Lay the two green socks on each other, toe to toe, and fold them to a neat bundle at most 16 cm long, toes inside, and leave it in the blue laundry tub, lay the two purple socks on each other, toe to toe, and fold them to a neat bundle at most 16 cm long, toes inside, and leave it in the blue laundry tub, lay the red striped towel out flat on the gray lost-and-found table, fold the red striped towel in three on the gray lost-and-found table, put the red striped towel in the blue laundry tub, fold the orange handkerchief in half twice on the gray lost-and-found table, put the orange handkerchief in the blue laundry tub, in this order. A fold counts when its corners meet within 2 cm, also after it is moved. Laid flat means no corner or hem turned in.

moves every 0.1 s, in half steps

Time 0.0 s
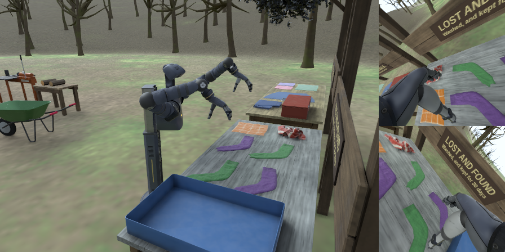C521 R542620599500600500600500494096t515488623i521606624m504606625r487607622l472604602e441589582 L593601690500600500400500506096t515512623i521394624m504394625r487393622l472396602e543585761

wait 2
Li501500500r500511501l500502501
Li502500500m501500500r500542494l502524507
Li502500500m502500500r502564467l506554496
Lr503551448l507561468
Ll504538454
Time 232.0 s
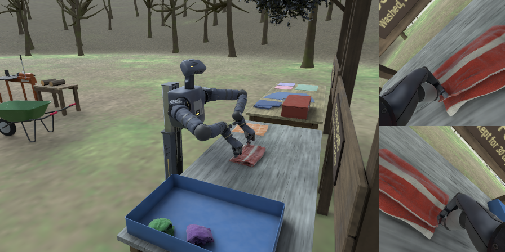C521 R575697624500600499586499448000t508549622i519537620m506544571r490540563l479539556e516632568 L607697675501600500414501552000t507446620i520466618m506454571r490460561l479461555e608626763

Rt512531482i506475481m500500497r500500497l500500498 Li505521484m500500497r500500497l500500498
Rt507489505i497518508m500500498r500501498l500501499 Lm500500497l500499498
Rt506488506m500498499r500501500 Lm500500497r500499498l500499498
Rt506486505i497524511m500498501r500500502l500500502 Lt508512504i497483507m500502499r499498500l500499501
Rt506496501i499511505m500499498r499501499l500501499 Li497481508m500504501r500499504l500500503
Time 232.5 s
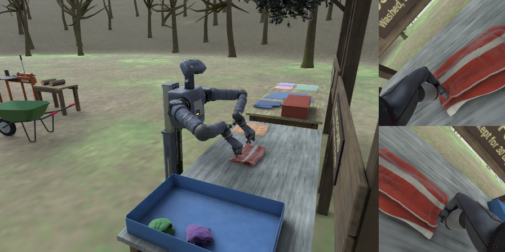C521 R575697624500600499586499448000t508550621i519539620m506544569r491541561l479540555e516632568 L607697675501600500414501552000t507446620i520465619m506451570r490459558l479460553e608626763

Rt505495501i500509504 Lt507512503i498483507m501505502r500500506l500501505
Ri500509504l500500499 Lm500503503l500501504
Rr500500501 Li500490504m500501503r500500503l500501503
Ri501508504m500500501r500500501 Lr500500502
Rt504496502i501508504 Lt505505502i500492503m500500501l501500501
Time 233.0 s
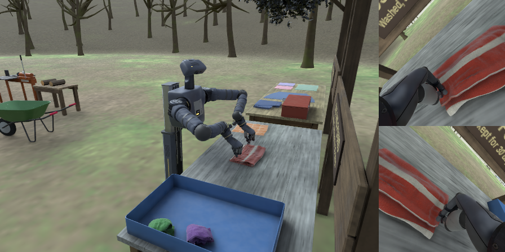C521 R575697624500600499586499448000t509550620i519540621m506544567r490541560l478540554e516632568 L607697675501600500414501552000t508452621i519456623m506456573r490459564l478461558e608627763

Lt505502501i501496502m500500499r500500499l501500499
R498500501t503494502i501508503l501500501 Lt505503501i501495502
R497500503498500496500t502487503i500513504m500499502r500500502l501500502 L499500503497500499500t504511502i500488504r499500500l500499500
R495500504498500494500t502479503i499521505m500499505r500499505l500500502 L497502503496500495500t503521502i499478504m500500501r500500502l500500501
R494500507498500494500t502477502i499524503m500500505 L495502504495500493500t503523502i499479503m500500502r500500502l500500502
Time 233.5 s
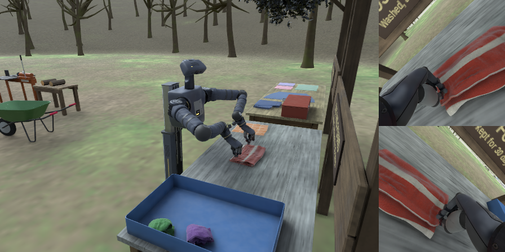C521 R575697625502600499586498448000t509543621i520548625m506544569r490541562l479540556e516633568 L607697675502600499414502552000t509456621i520452625m506456572r490460564l479460558e607627764

R494502507498500494500t502485500i498519501m500500504r500499503l500500502e506500504 L495502504497500493500t502516501i498483500
R495502504495500493500t502493500i498511499 L495502504497500493500i499492500
R495502504495500493500t502499501i498503499r500500501l500500502 L495502504496500495500t501502501i498496500
R493502505497500493500 L496502506496500495500t501500501
R493502505497500493500t501501501i498498499 L498502505497500493500t501499501i498501499
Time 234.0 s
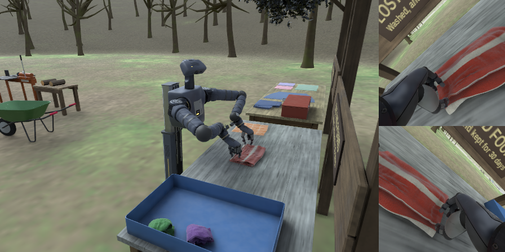C521 R574698626509599495585490449017t513524623i517570627m506543574r490540566l478540559e517634569 L606698676508600495415510551017t513476624i517431627m506456574r490460566l479461560e607629765

R493502505495500493500 L497502503497500493500t502499500i500501499
R494504507496500495500t501501500i499499499l501499501 L495502504496500495500i499500499
R496502506496500495500 L495502504496500495500t501499500
R497504503t501501501i499500500 L497504503498500494500
R498510501499500498500i499500500 L499510503i499500500
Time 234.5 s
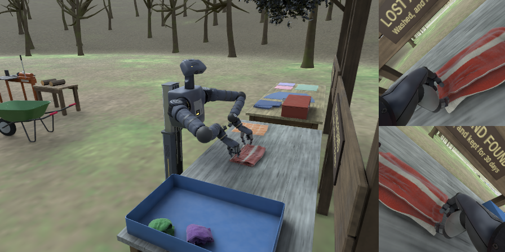C521 R572699627513599492585484449015t514525624i516568626m506543574r490540566l479539560e518636570 L605699677514599492415516551016t514475624i516431625m506456574r490460566l479461560e606631767

R499516498 L500516500
R500518500t501500500 L499518498
R500514500t501506500i500494500 L501512497t501496500i500505500
R502506499498500496500 L502506499499500498500
R502500499498500494500t500506500i500494500 L502502499496500495500t500496500i500505500
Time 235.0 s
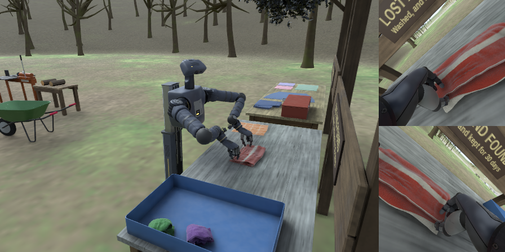C521 R573702627515598491584483449009t515530625i515564626m506543574r490540566l479539560e518639571 L605702677515599492416517551011t515472624i515435626m506456574r490460566l479461560e606634766

R504498498498500494500t500505500i501493500 L502500499495500493500t500497500i500506500
R504500498496500495500t500505500i501494500 L504498498497500493500t500497500i500506500
R503500497495500493500t500505500i501493500 L504500498498500494500t500497500i500506500
R503500497497500493500t500506500i501493500e505498502 L504500498496500495500t500496500i501506500e499500498
R504500498497500493500t500506499i501493499 L504500498495500493500t500496500i501506500e501500497
